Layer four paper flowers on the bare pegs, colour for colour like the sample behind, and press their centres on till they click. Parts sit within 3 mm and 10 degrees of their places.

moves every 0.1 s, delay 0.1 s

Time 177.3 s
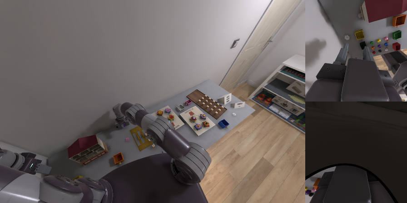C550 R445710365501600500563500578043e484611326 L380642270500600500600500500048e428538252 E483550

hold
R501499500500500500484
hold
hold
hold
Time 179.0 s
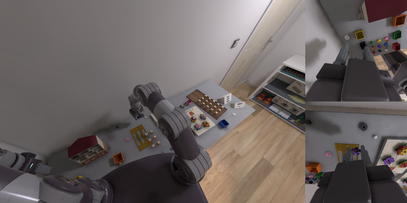C550 R481689371500600500573500568029e506578332 L380642270500600500600500500048e428538252 E483550

R556499509500505499500
R556500509500505499500
R556500509500505499500
R556500508500505499500
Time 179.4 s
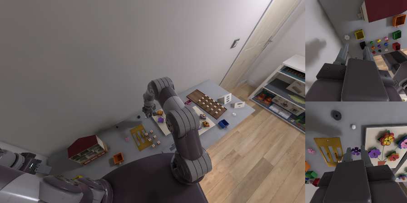C550 R505689374499600500579500562029e520575336 L379642270500600501600500500048e428538252 E483550

R556499508500505499500
R556499509500505500500
R554500509500505500500
R551500508500505499500
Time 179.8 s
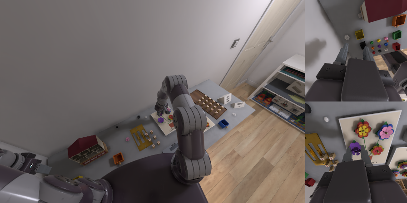C550 R529689378499600500583501556029e535575338 L379642270500600501600500500048e428538252 E483550

R543501506500504499500
R532503505500503499500
R519503503500502499500
R508502500
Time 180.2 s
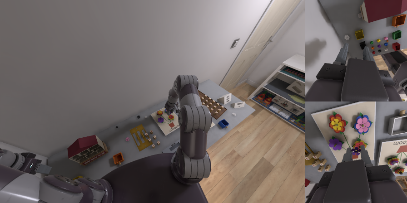C550 R545690380499600500586501551029e543577340 L379642270500600500600500500048e428538252 E483550

hold
hold
hold
hold
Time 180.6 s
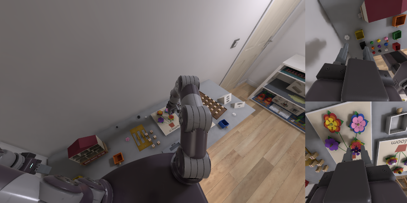C550 R546690380500600500586500551029e543577340 L379642270500600500600500500048e428538252 E483550

hold
hold
R499499499
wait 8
R503505497
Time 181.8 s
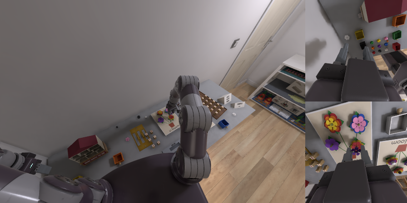C550 R545690380500600500586500551029e543577340 L379642270500600500600500500048e428538252 E483550

R505510495
R505511495
R503510496
R501508498
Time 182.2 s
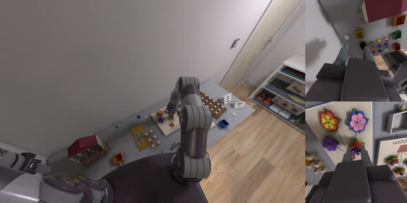C550 R547694379500600500586500551029e544580341 L379642270500600500600500500048e428538252 E483550

R500505499
hold
hold
hold
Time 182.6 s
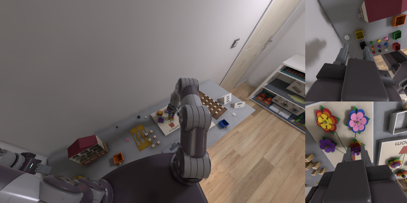C550 R547696379500600500586500551029e544581341 L379642270500600500600500500048e428538252 E483550

R501501498
R501502498
R501503499
R500503499
R500505499
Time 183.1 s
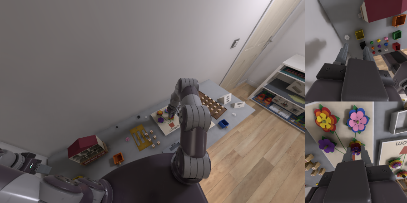C550 R547698378500600500586500551029e544582341 L379642271500600500600500500048e428538252 E483550

R500507499
R501504500
hold
hold
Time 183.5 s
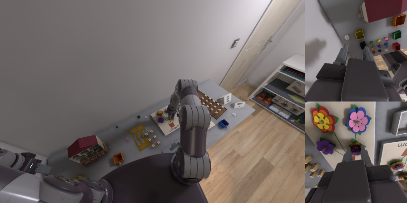C550 R547700378500600500586500551029e544584342 L379642270500600500600500500048e428538252 E483550

R500499499501501500509 L500499499500500500505
hold
R500500499500500500500
L501500499
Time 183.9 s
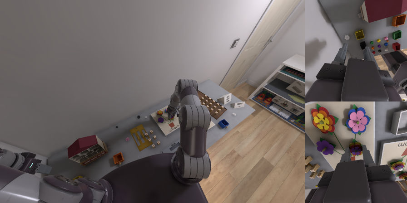C550 R547700378500600500587500550038e544584342 L379642271500600500600500500053e428538252 E483550

R501497499 L500501498500499500500
R501486499 L497508494500496500500
R500474499 L494516490500491500500
R500468499 L489526485500486500500
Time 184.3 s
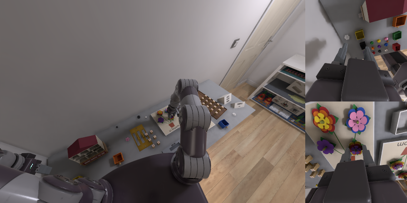C550 R547696378500600500586500550038e544579340 L378645269500600500600500504053e424539252 E483550

R500470499 L486533481500483500500
R500482499 L486535480500482501500
L486535480500481501500
R500499500 L487535481500481500500
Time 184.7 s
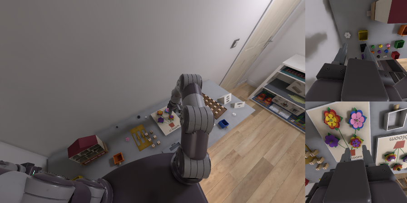C550 R547686378500600500586500550038e545573338 L373659262501600500595499530053e412547252 E483550

L487536482500481501500
L488538483500481501500
R501499499 L490539485500481501500
L493540489499481501500
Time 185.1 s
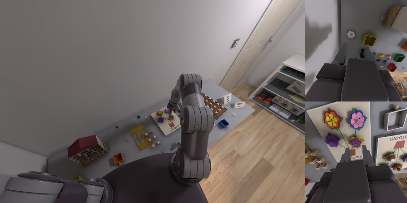C550 R547686378500600500586500550038e544573338 L367676255501600501583499556053e399559249 E483550

L495541492499482501500
L498539496500483501500
L500535498500484501500
L500529499500487501500
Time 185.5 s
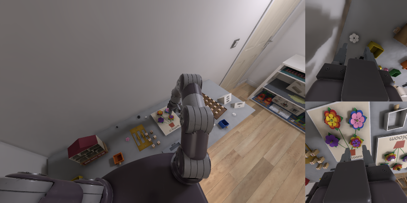C550 R547686378500600500586500550038e545573338 L365693252501600500565499576053e390572249 E483550

L501522499500491501500
L501511499
hold
L501499500
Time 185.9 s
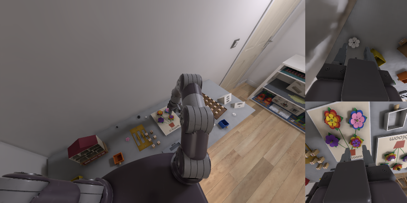C550 R547686378500600500586500550038e545573338 L365701252500600500557500582053e388578249 E483550

hold
hold
hold
L499510496500498500500
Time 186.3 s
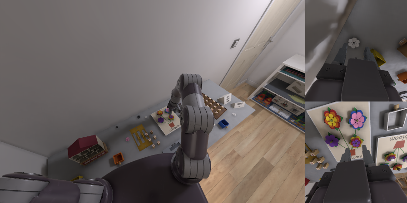C550 R547686378500600500586500550038e544573338 L365701252500600500557500582053e388578249 E483550

L497520494
L497521496500499500500
L498516498
L500510499
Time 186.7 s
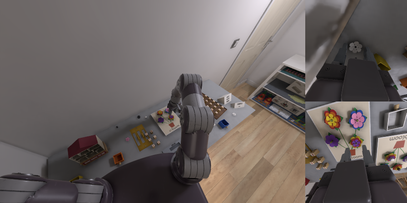C550 R547686378500600500586500550038e545573338 L364710251501600500555500584053e385586248 E483550

L502505499
L501502499
hold
hold
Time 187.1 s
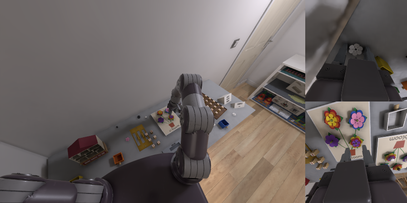C550 R547686378500600500586500550038e544573338 L364712251500600500555500584053e384587248 E483550

L501499500
hold
hold
L501499499501500500483
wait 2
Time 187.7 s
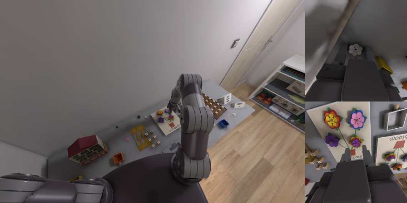C550 R547686378500600500586500550038e544573338 L364712251500600500555499584039e384587248 E483550

L501499500500500500495
hold
hold
L500499499
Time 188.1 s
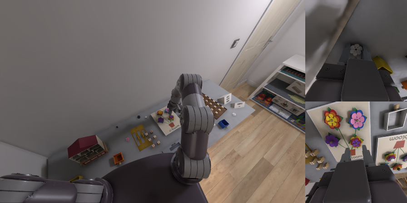C550 R547686378500600500586500550038e544573338 L364711251501600500555499584035e384587248 E483550

hold
hold
hold
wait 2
R502499498 L501498499
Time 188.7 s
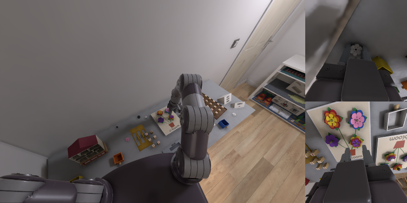C550 R547686378500600500586500550038e544573338 L364711251501600500555499584034e384587248 E483550

R508499490 L501488499
R516499480 L501475499
R526500468 L504461499
R533500459 L508452498
